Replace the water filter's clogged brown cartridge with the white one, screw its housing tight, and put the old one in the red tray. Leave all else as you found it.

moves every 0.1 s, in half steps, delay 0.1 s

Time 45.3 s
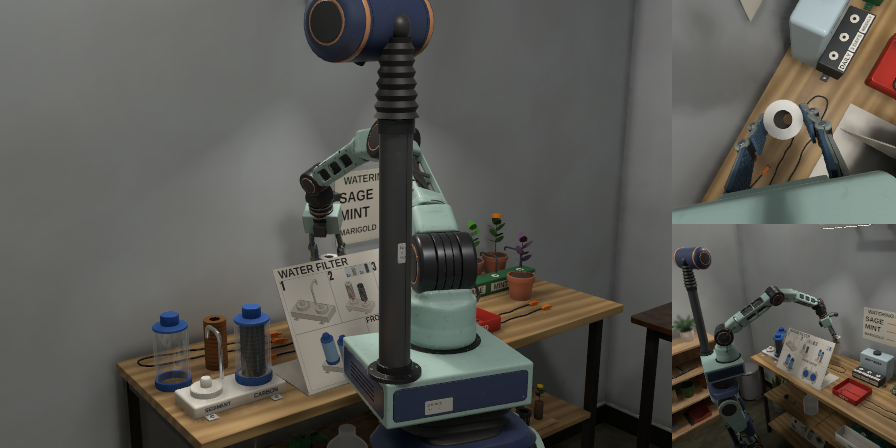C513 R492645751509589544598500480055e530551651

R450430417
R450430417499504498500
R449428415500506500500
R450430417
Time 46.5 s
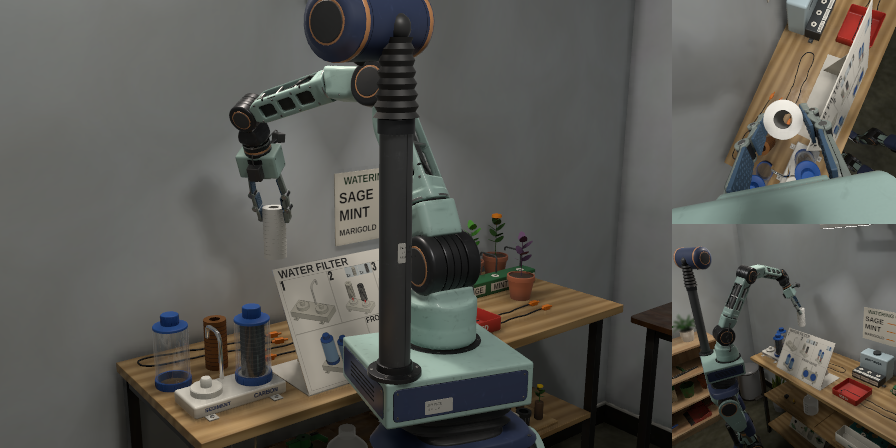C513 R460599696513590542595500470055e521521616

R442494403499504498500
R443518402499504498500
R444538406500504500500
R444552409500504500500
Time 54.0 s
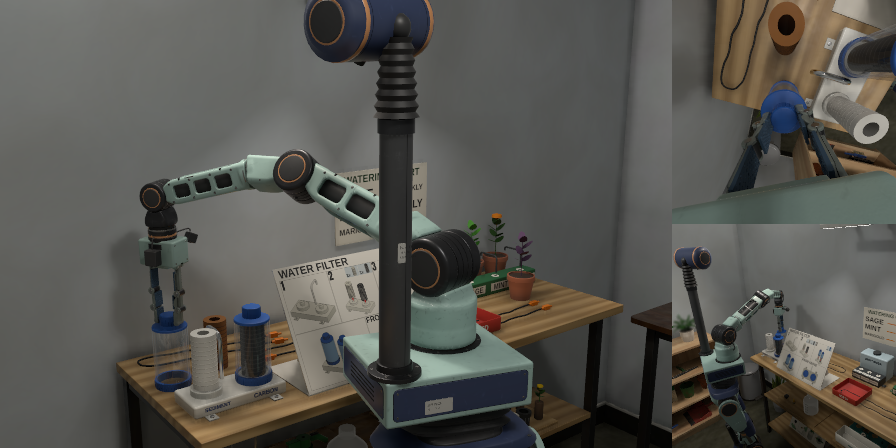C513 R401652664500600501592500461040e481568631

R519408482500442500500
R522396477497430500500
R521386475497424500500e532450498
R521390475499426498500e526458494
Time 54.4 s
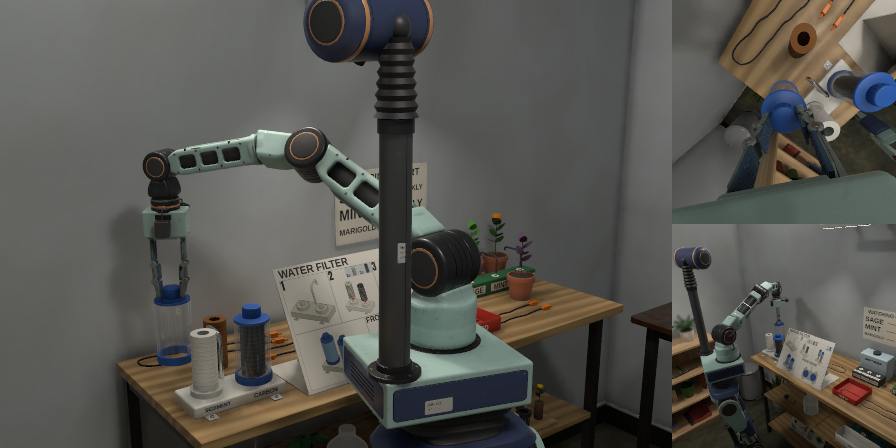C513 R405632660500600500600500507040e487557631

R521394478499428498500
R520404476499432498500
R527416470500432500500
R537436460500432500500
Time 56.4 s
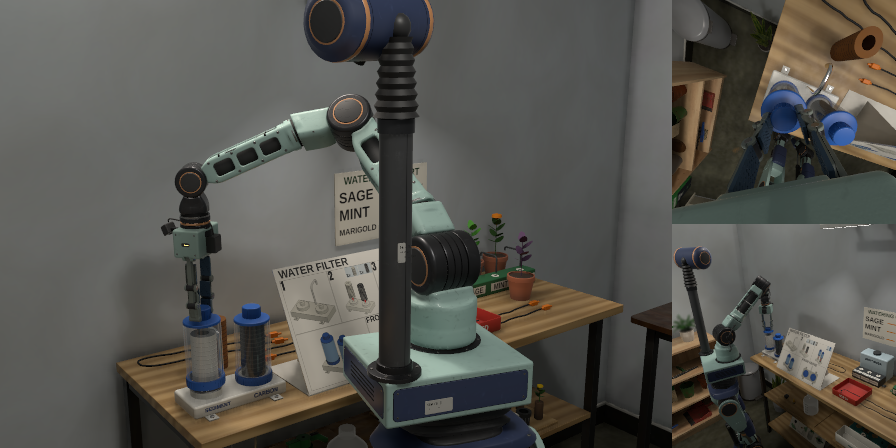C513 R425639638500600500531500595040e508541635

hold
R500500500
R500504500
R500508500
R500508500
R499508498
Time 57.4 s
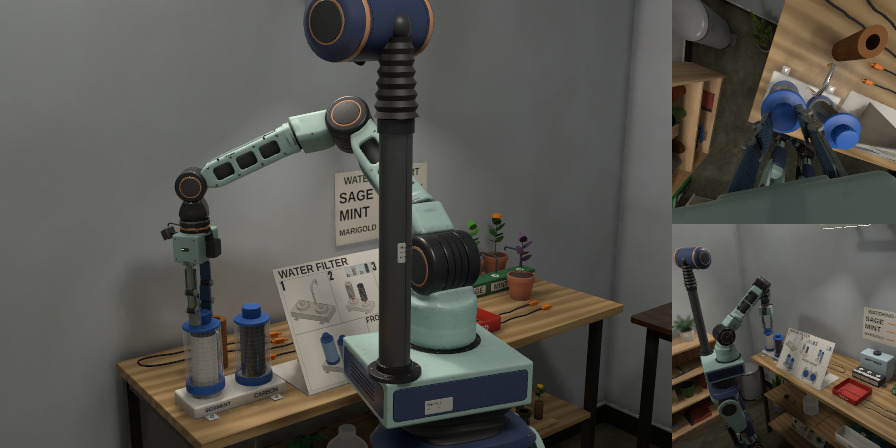C513 R425642638500600500531500595040e507542635

R500500500500500500500
R497500500
hold
hold
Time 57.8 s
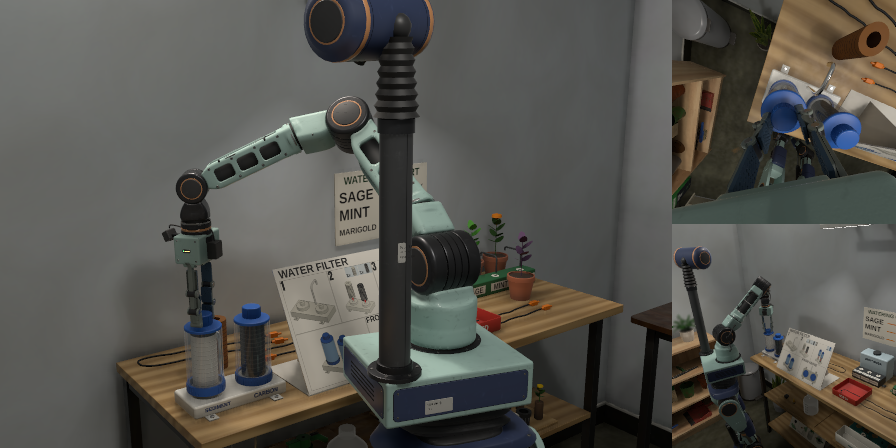C513 R426643638501600500531500595040e507543636

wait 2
R497500500501506502500
R497500500501546502500
R496500501501592502500
R496500501501610502500
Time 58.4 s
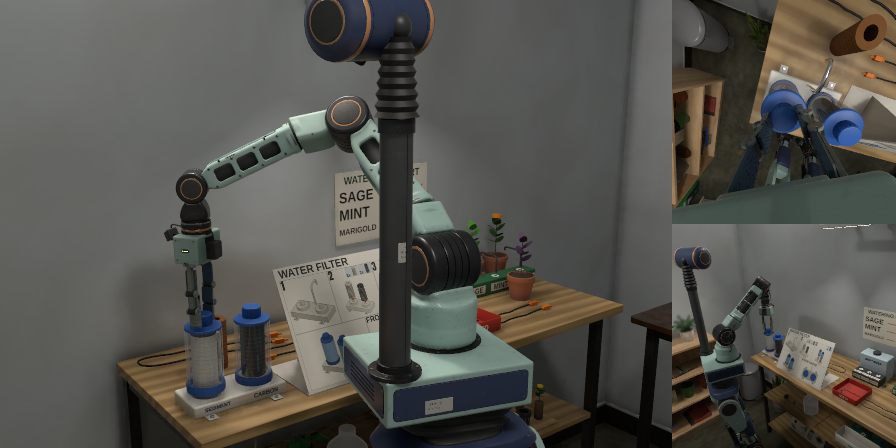C513 R426643638501600500545500589040e507542635

R496500501503614500500
R497500500503614500500
R497500500503618500500
R497500500503616500500
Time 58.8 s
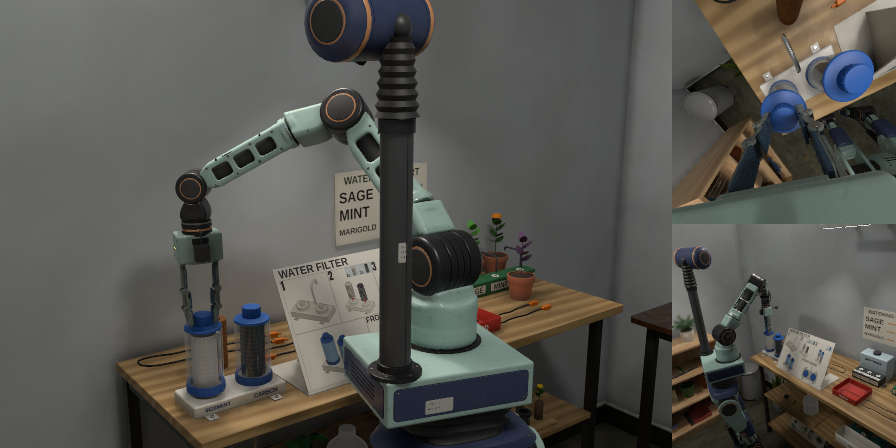C513 R425643638500600499599500514040e504536626

R497500500503614500500
R498502501502614499500
R498502501502614499500
R498502501502616499500
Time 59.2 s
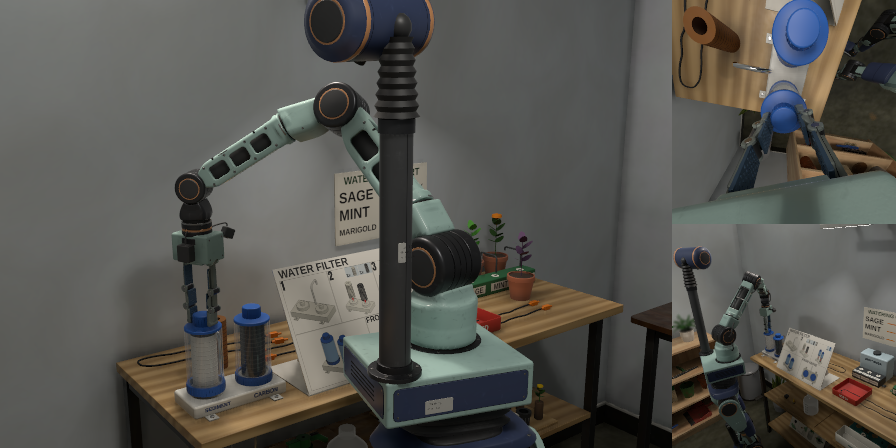C513 R425643638500600500582500443040e502533621

R498502501502614499500
R498502501502614499500
R498502501502612499500
R498502501503616500500
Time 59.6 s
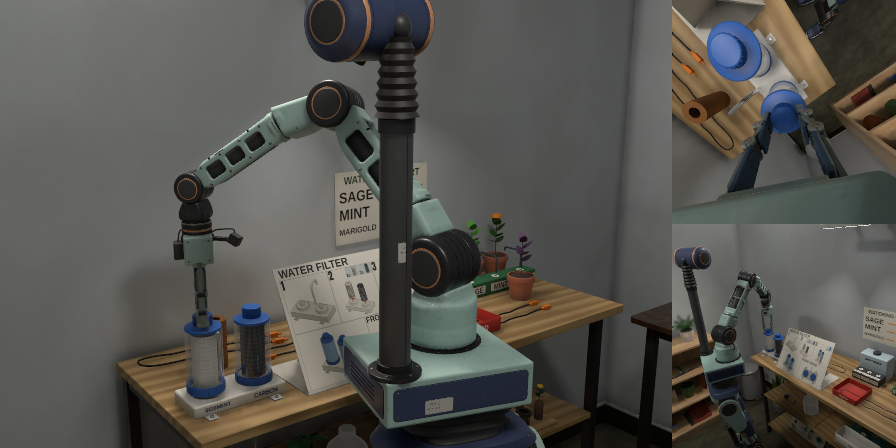C513 R425643638500600499497499400040e498531613

R498502501503614500500
R498502501503612497500
R498502501503612497500
R498502501503614497500
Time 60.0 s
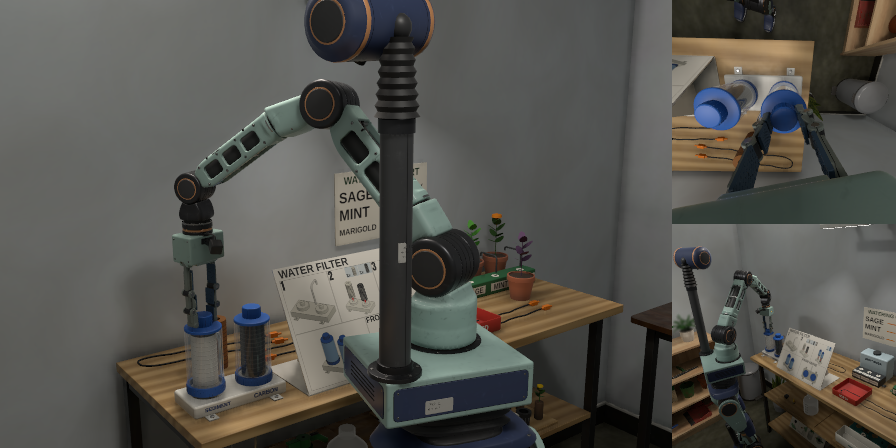C513 R425643638499600499430499429040e496530609

R498502501503614497500
R498502501505614496500
R498502501503614495500
R498502501502616496500
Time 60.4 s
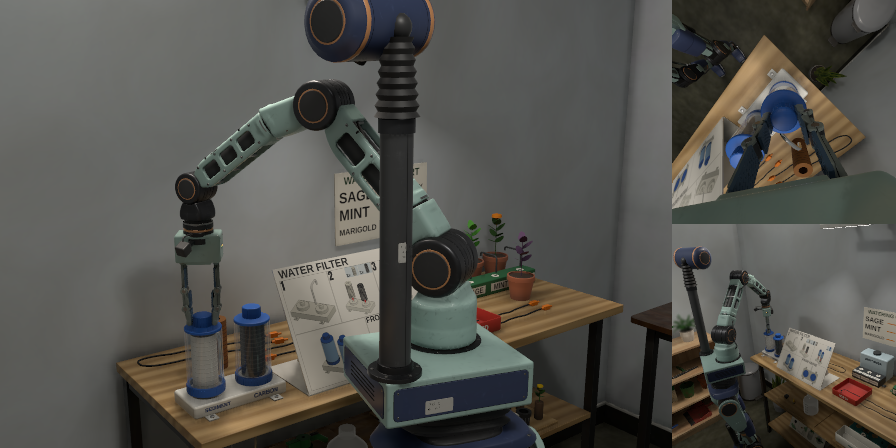C513 R425643638498600500400498507040e494529603

R498502501500614497500
R498502501500614497500
R498502501500612497500
R498502501500614497500
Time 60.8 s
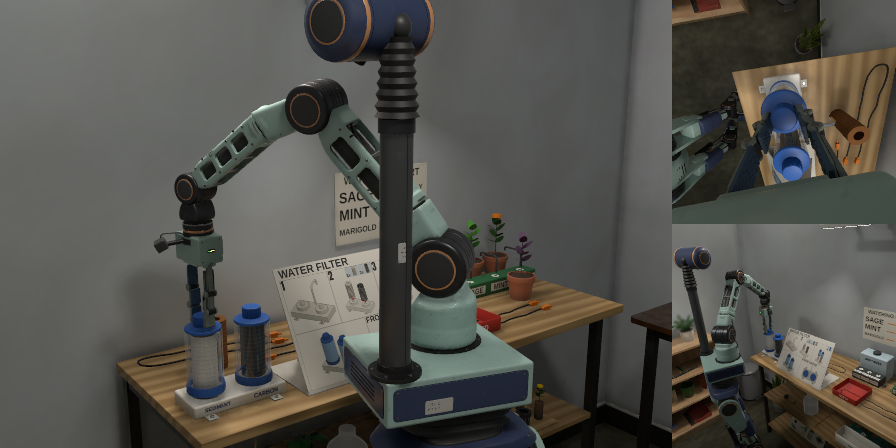C513 R425643638499600501441499581040e490530596

R498502501499612498500
R498502501500614500500
R498504501500606500500
R498502501500564500500
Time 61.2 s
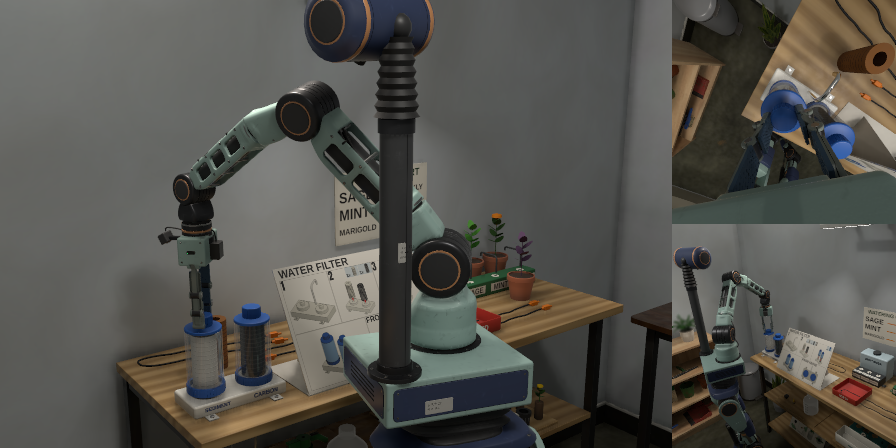C513 R425643638500600500524500597040e487532590

R498502501500522500500
hold
hold
R500500500500500500500
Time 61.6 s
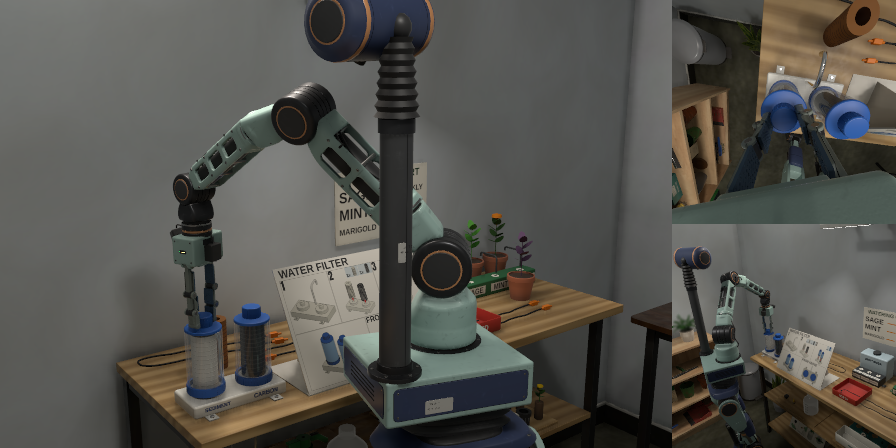C513 R425643638500600500551500586040e485532588

hold
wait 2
R500500500500500500512
hold
hold
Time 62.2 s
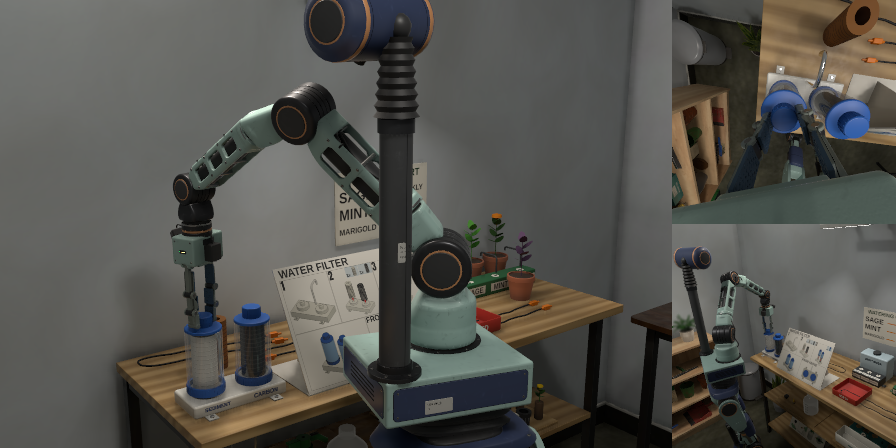C513 R425643638500600500552500586044e485532588

hold
R500502500500496500500
R500502500500458500500
R498502501499410498500
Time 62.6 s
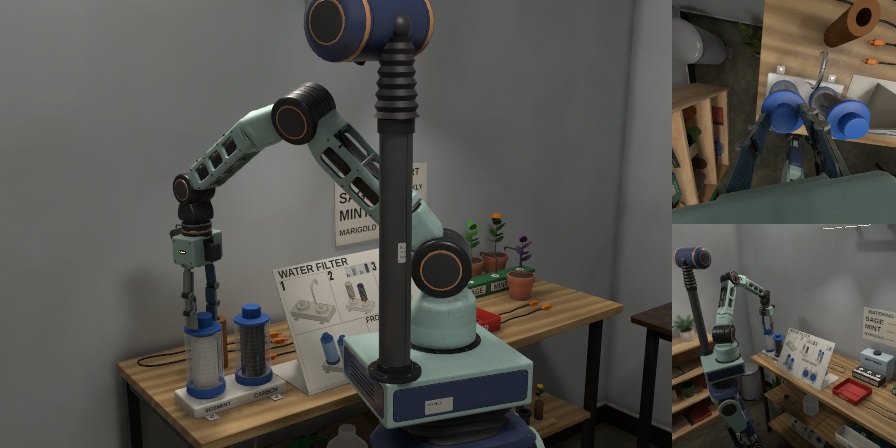C513 R425644638500600500547500588052e485532588

R500500503499386498500
R500500503498382501500
R500498500498382501500
R502498499498384501500
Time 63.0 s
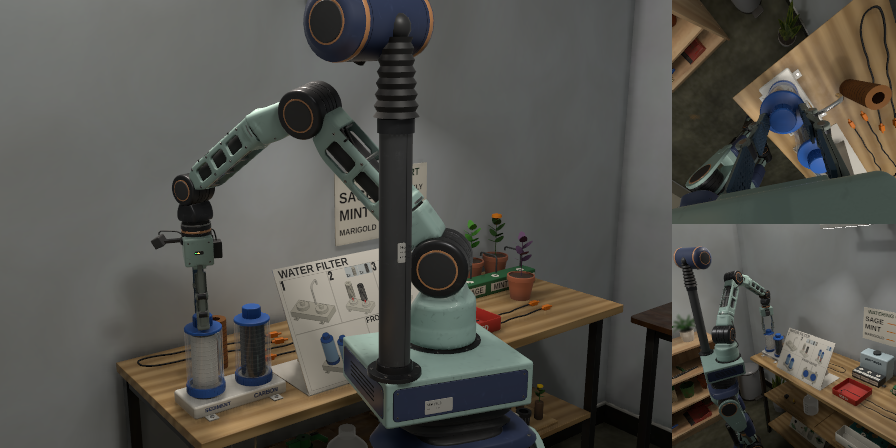C513 R425644638500600500466500594052e488531594

R499500498497380500500
R500500500499382498500
R500500500500384500500
R500500500498384501500
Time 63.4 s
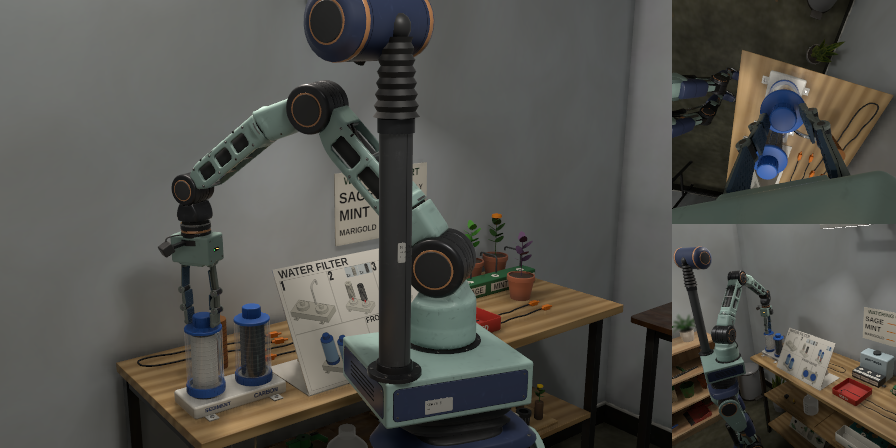C513 R425644638500600501402500521052e492530601

R500500500497380500500
R500500500497382500500
R500500500498382501500
R500500500500382500500
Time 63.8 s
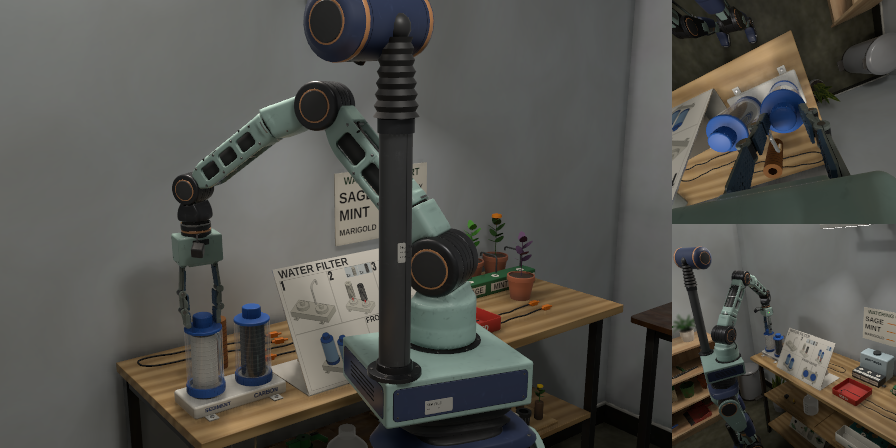C513 R425643638500600500416500445052e495530606

R500500500500384500500
R499502498497380500500
R500502500497380500500
R500500500500380500500
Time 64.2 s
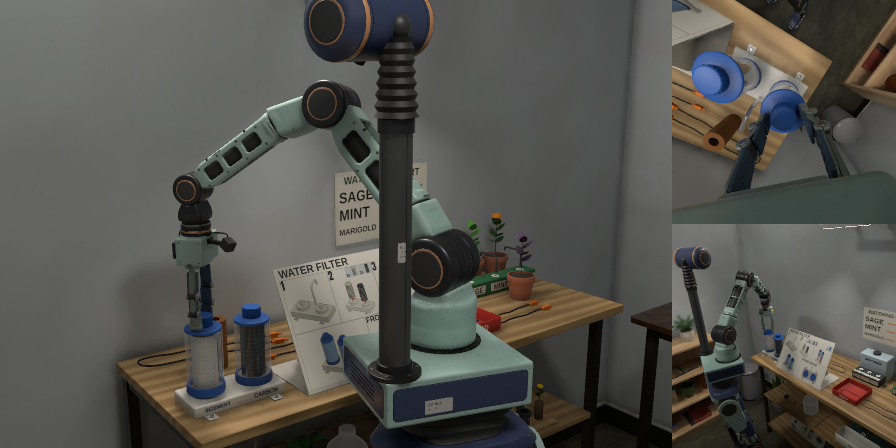C513 R425644638500600500491500400052e498531612

R500500500500382500500
R500500500499382498500
R498500501497382500500
R500500500497380500500
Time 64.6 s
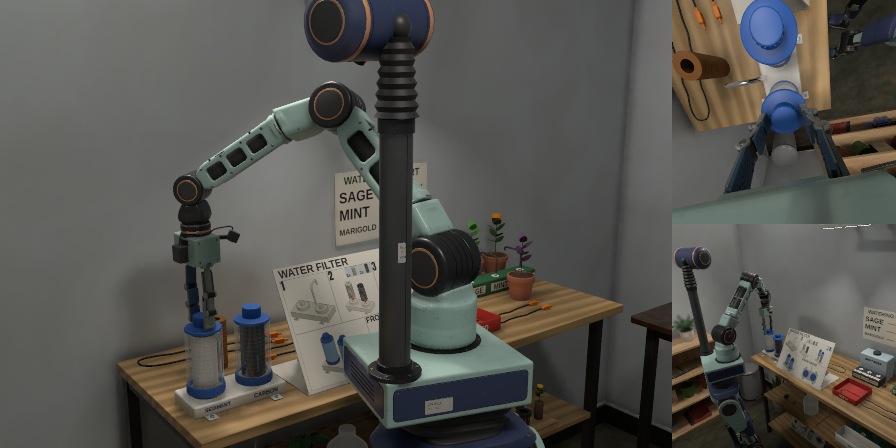C513 R425644638500600500572500430052e500533619

R500500500498380501500
R500500500500382500500
R500500500500382500500
R500500500498382501500
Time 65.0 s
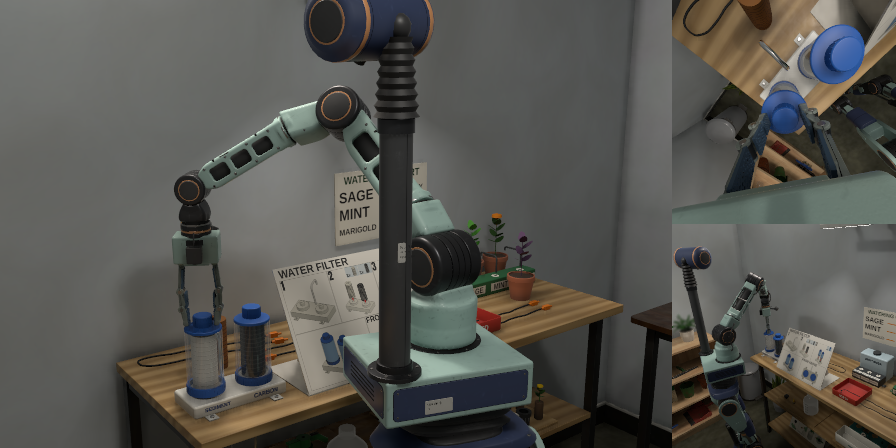C513 R425643638500600500599500513052e503536626

R500500500497380500500
R500502500499388498473
R498502501500422500500
R500500500
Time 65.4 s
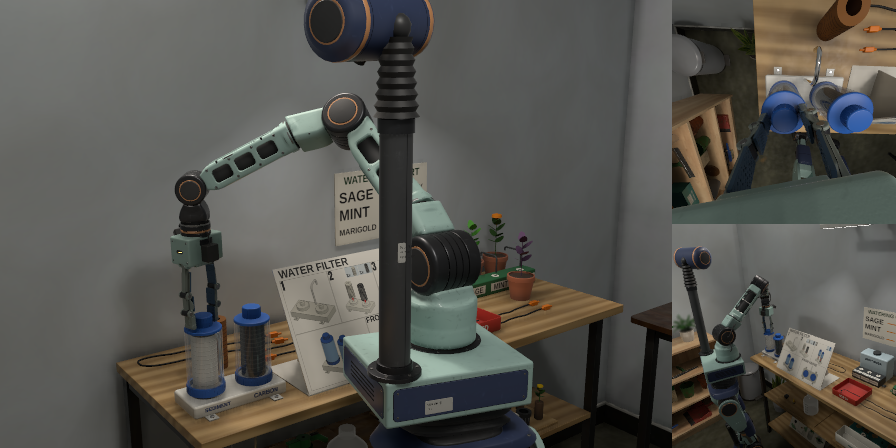C513 R425644638500600500555500583047e506540633

R500498500500496500500
R499500498500500500500
hold
R500500500500504500500
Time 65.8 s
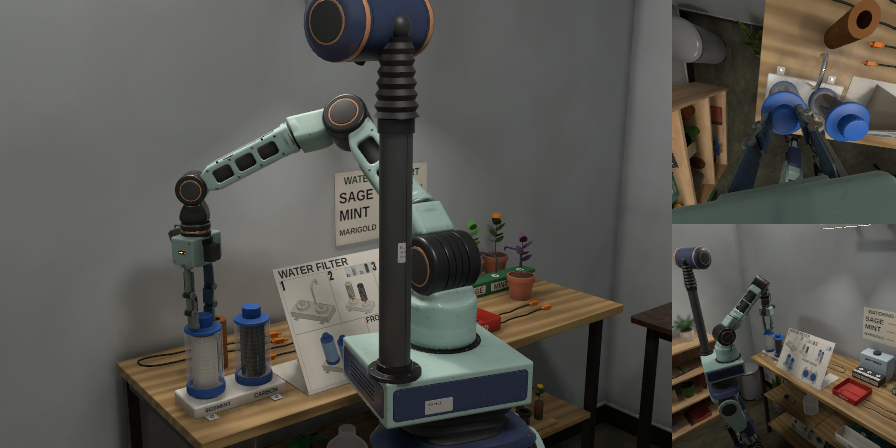C513 R425644638500600500550500587040e506541634

R500500500500540500500
R502500499500588500500
R500500497501612502500
R500500497501618502500
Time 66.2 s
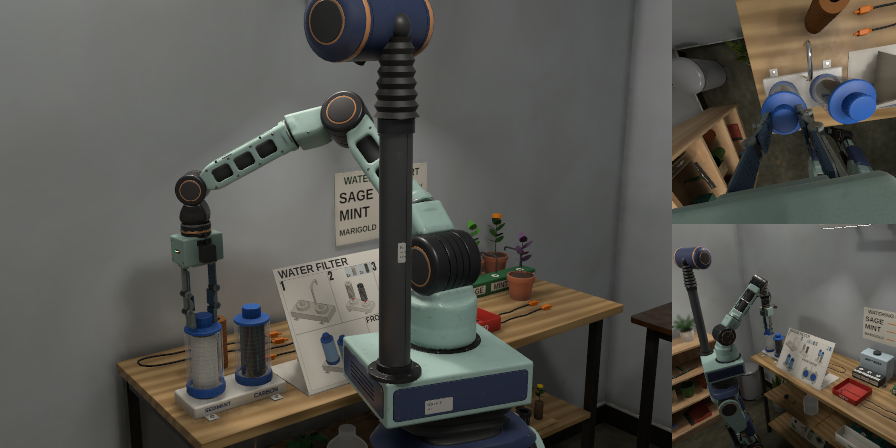C513 R425644638500600500588500548040e505538629

R499500498500618500500
R497500497500618500500
R497500497502618499500
R497500497502618499500
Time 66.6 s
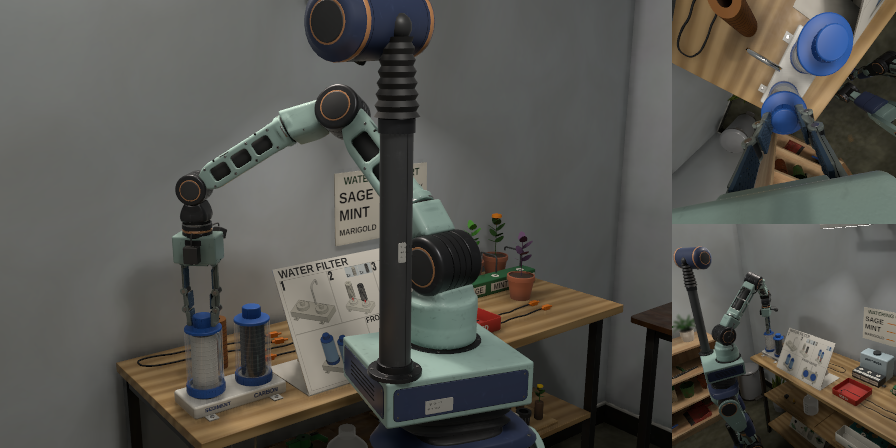C513 R426644638500600500596500471040e503535624

R495500497502616499500
R495500497502616499500
R495500497503620500500
R494500499501620502500
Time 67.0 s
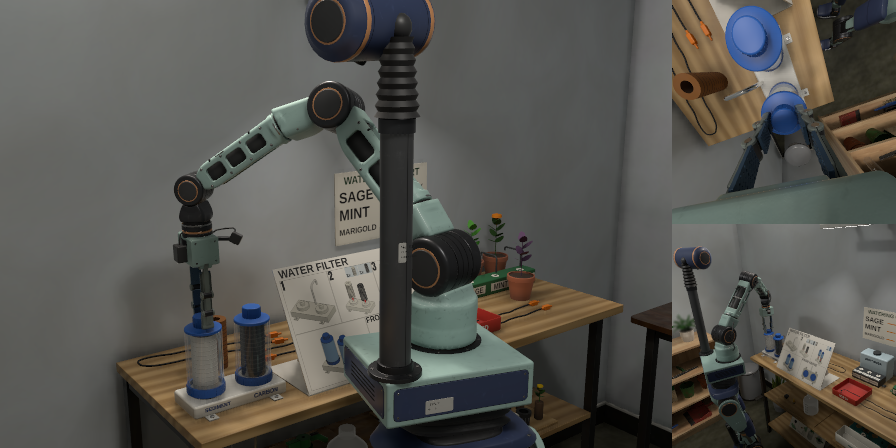C513 R426644638501600500537500407040e500532617

R494500499503618500500
R493500501503616500500
R494500502504618502500
R494500502506620501500
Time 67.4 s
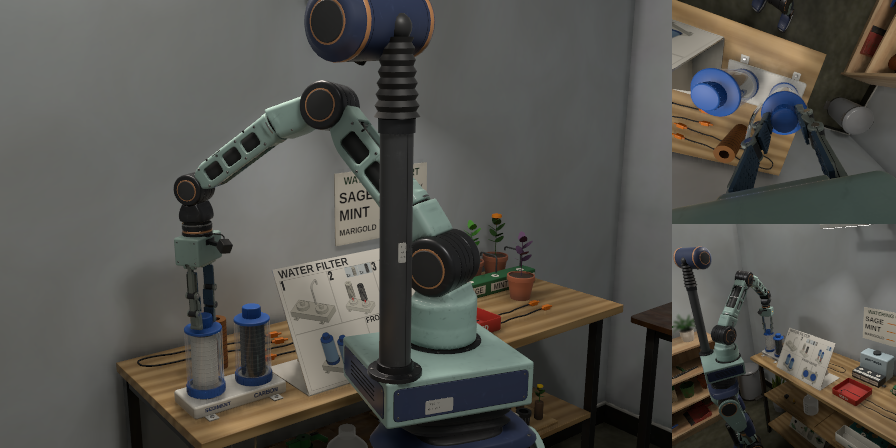C513 R426644637500600498451499413040e497531611

R494500502504616499500
R495500504506618498500
R495500504505618496500
R497500505505618496500
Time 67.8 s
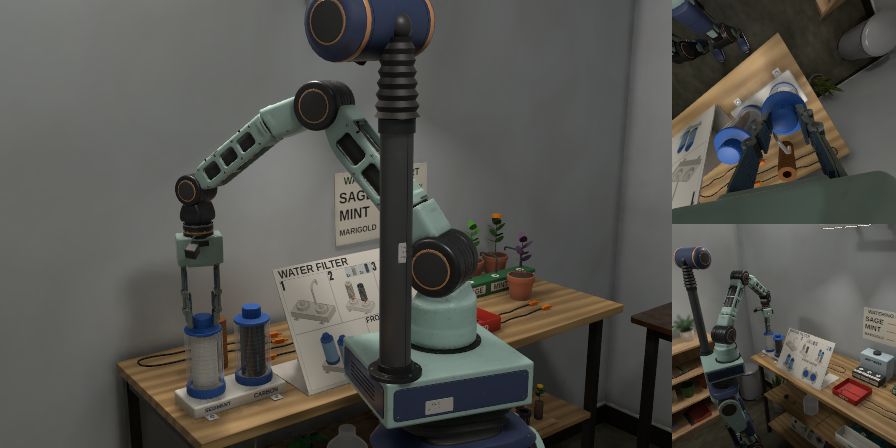C513 R425644637499600499401498484040e494530605

R497500505502620496500
R498500504502616496500
R499500506502618496500
R501500504502620496500
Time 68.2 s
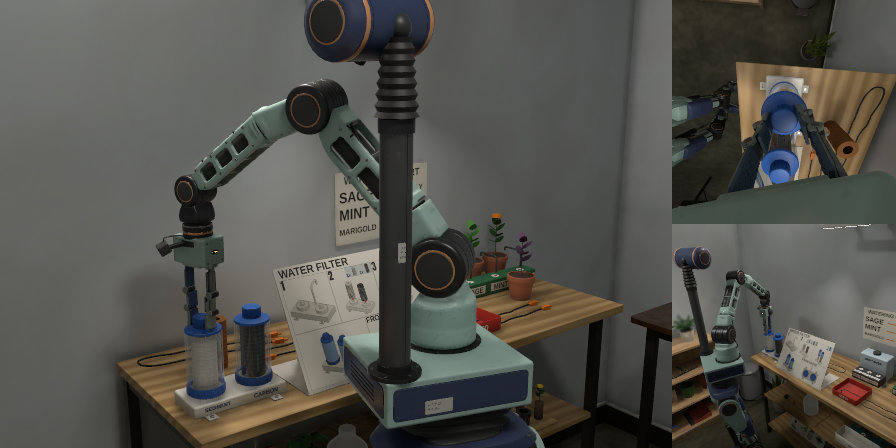C513 R425644637498600500426499567040e491530598

R501500504500618497500
R501500504499620498500
R503500503499618498500
R501500502499612498500
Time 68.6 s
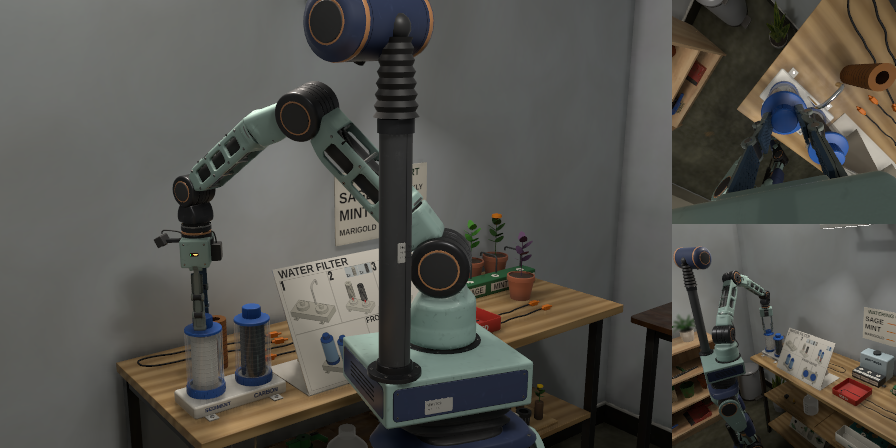C513 R425644638499600501507499600040e487531591

R503500500499578498500
R503500500499530498500
hold
hold
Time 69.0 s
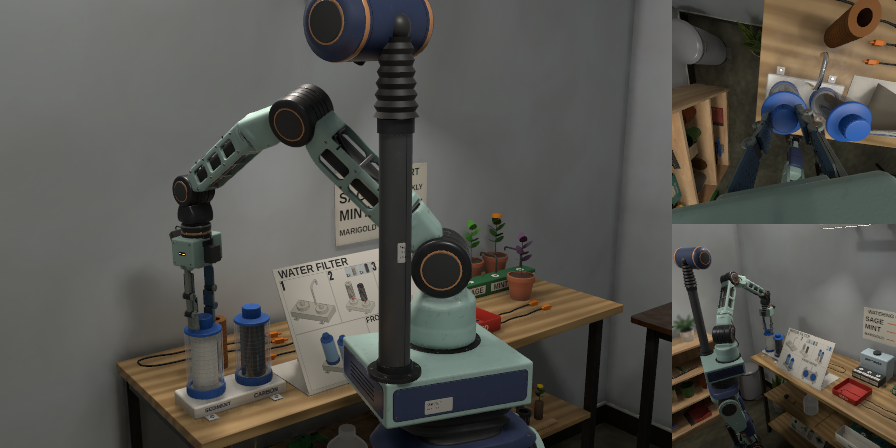C513 R425644638500600500551500586040e484533588

R502498499500498500512
hold
hold
R500502500
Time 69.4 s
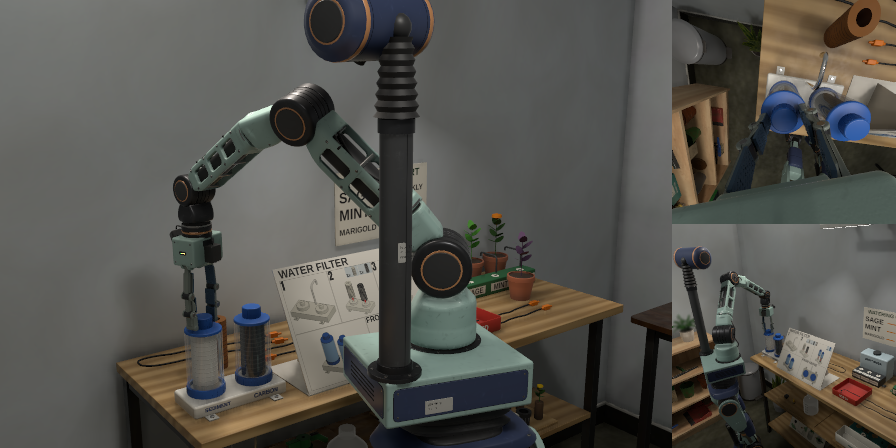C513 R425644638500600500551500586053e485533587

R500502500499496498500
R500500500499460498500
R500500500500414500500
R500500500498388501500
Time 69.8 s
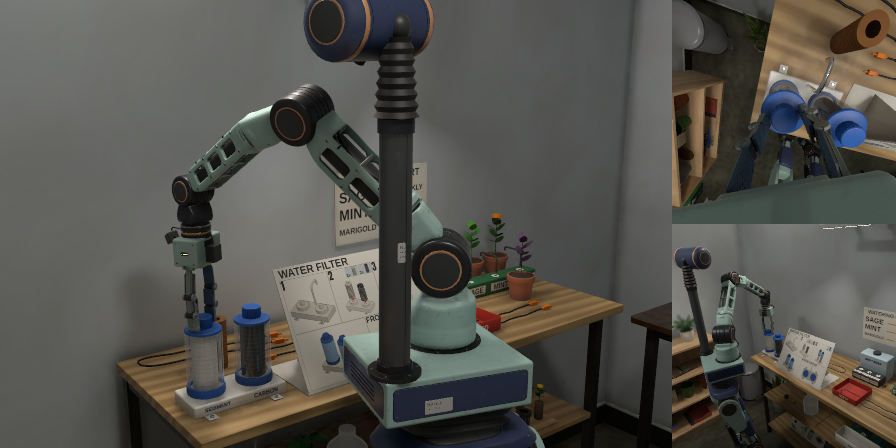C513 R425644638500600500531500595053e485533589

R500500500498382501500
R498500501498382501500
R500500500500382500500
R500500500500384500500
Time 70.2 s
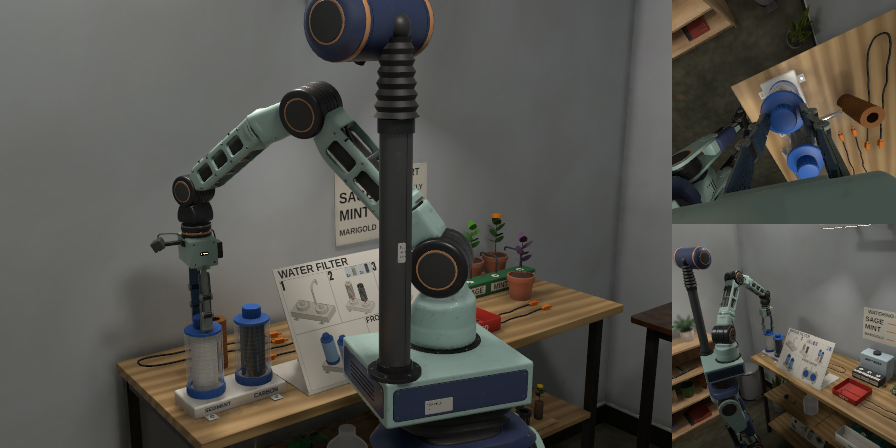C513 R425644638500600500445500584053e488531595

R500500500497384500500
R500500500497384500500
R500500500500380500500
R500500500500382500500
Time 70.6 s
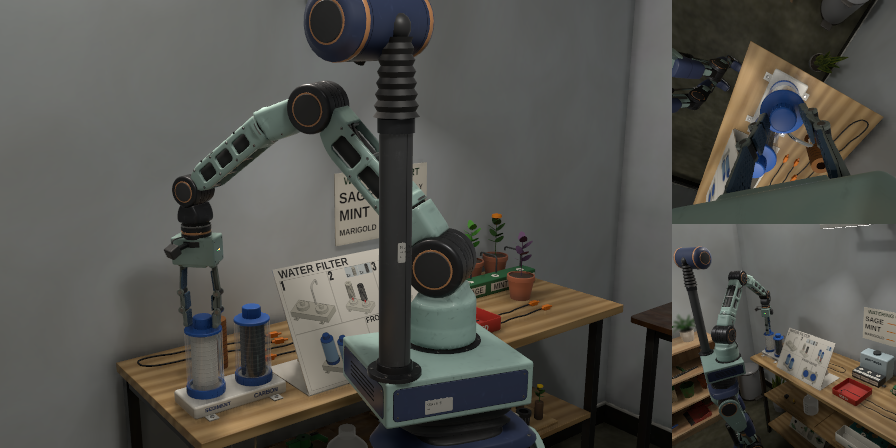C513 R425644638500600500401500510053e492530601

R500500500497384500500
R500500500497382500500
R500500500498384501500
R500500500500382500500
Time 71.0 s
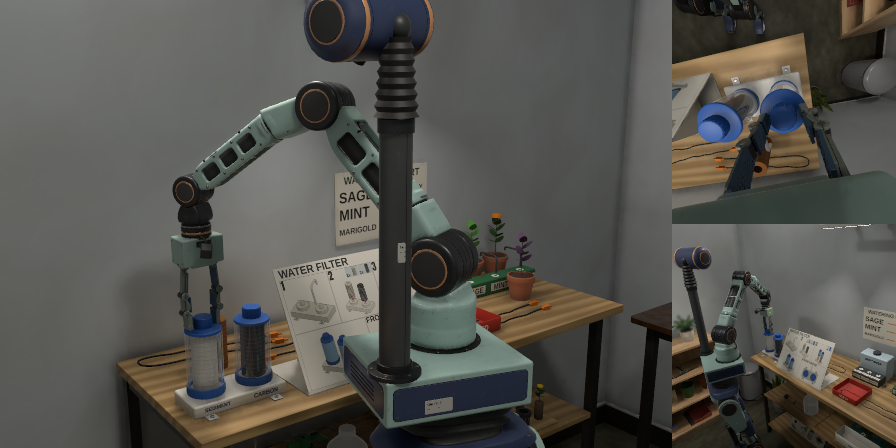C513 R425644638500600500430500428053e495531607

R500500500499384498500
R500500500499382498500
R500500500498384501500
R500500500498382501500
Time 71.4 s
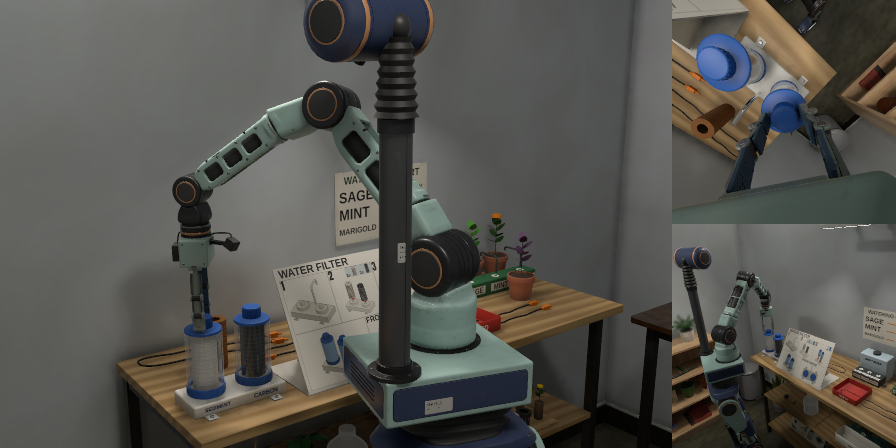C513 R425644638500600500511500401053e498532613

R500500500499380498500
R500500500499382498500
R500500500498384501500
R500500500498382501500
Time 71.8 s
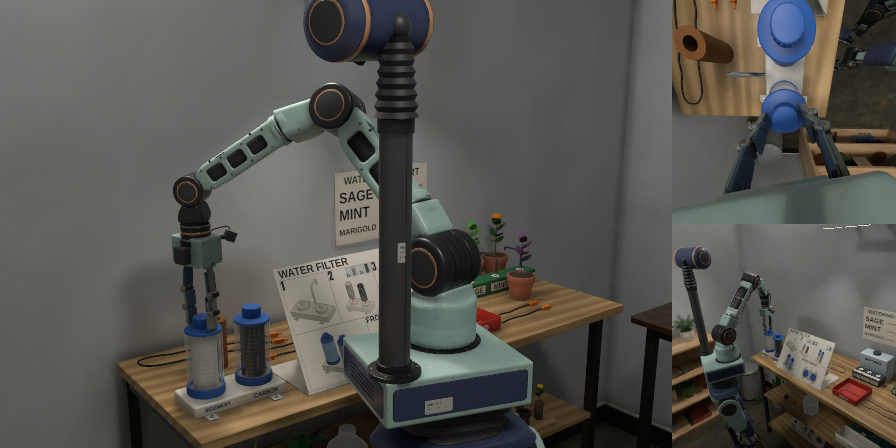C513 R425644638500600500585500447053e501534620

R500502500500384500500
R500500500500384500500
R500500500499382498500
R500500500499382498500
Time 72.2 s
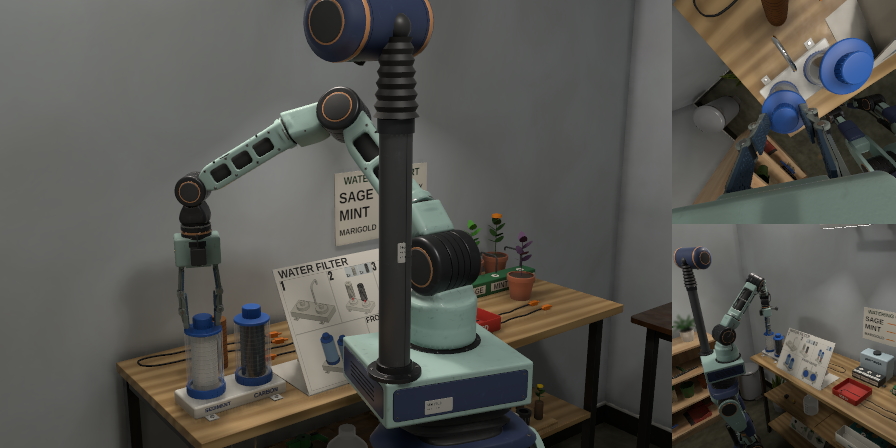C513 R425644638500600500595500533053e504537627

R500502500497386500473
R500500500498422501500
R500500500500470500500
hold
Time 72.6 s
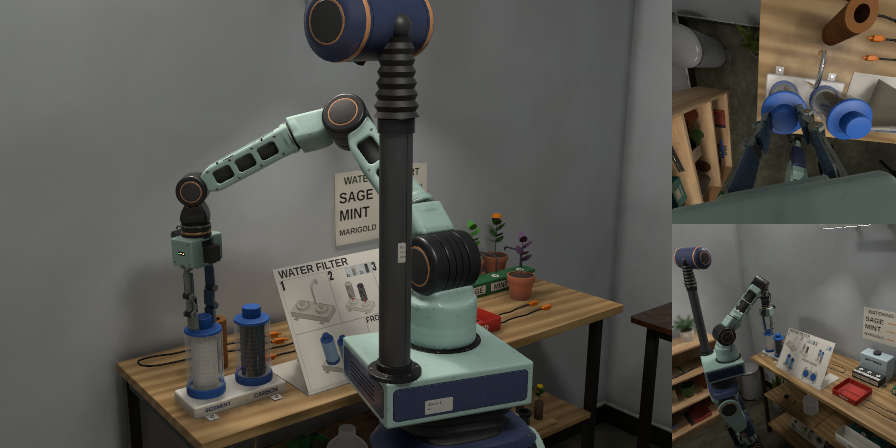C513 R425644638500600500553500585041e506541633

R500500500500500500500
hold
hold
hold
R499500498500550500500
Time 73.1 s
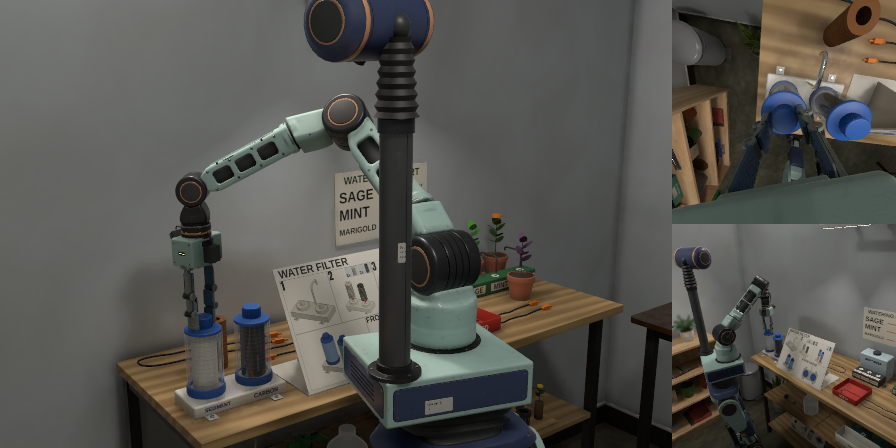C513 R425644638500600500552500585040e506541633

R499500498501598502500
R499500498503614500500
R499500498502616499500
R499500498502616499500
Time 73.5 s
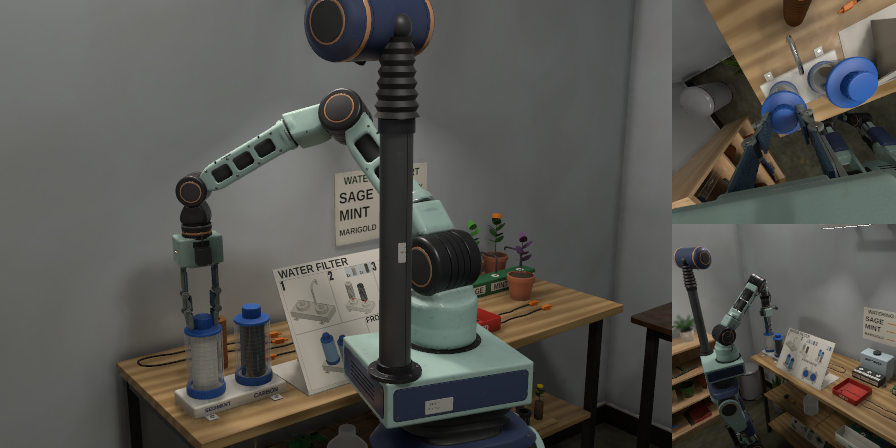C513 R425644638500600500595500532040e504538629

R497500497502614499500
R497500497502614499500
R496500498502616499500
R496500498502616499500
